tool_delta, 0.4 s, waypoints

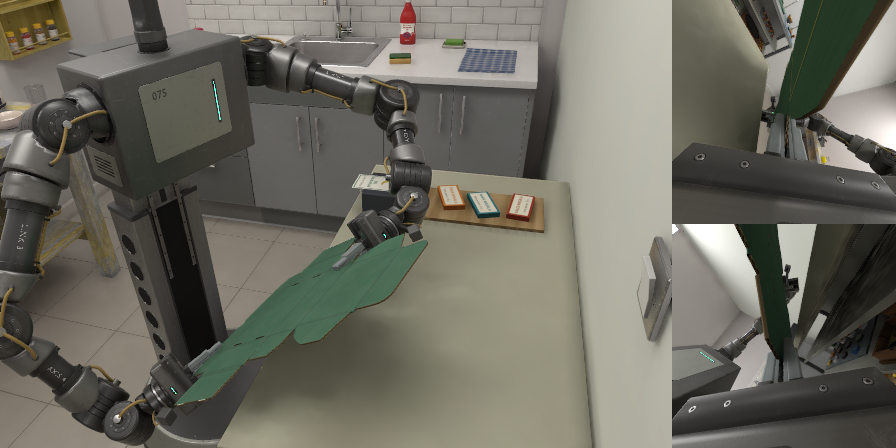R -269 761 759, 78 -37 50, 57 76 -32, 3. L -21 623 827, -70 20 -68, -50 -82 28, 3. Base. Camera 734, -3 53 85, 100 5 0

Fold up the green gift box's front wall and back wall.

R511490524465502550497 L514476485507499521497 B500500500
